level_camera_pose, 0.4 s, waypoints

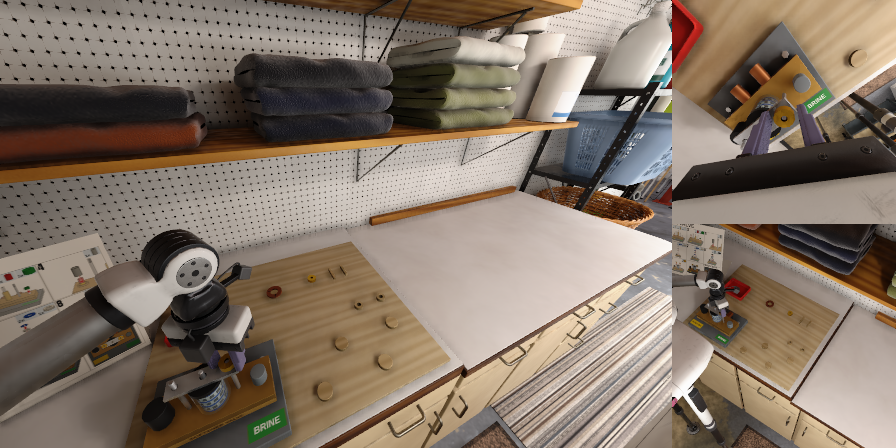R -190 404 214, 0 100 0, 100 0 -8, 36. Base. Camera 557, 0 51 86, 100 0 0
R452601304500600500600500492036 B500500500

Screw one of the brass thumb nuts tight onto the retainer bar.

R452601303500600500568500574036
